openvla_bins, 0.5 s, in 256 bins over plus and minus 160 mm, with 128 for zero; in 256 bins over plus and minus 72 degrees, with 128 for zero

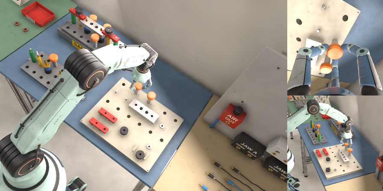R -28 -51 1274, -16 49 86, 66 -59 46, 37, tips 0 -27 146, 22 13 146, -23 14 146. Base. Camera 1149, 16 -49 -86

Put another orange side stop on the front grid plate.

130 120 114 128 128 128 40 128 128 128 128 128 128 128 128 128 128 128 128
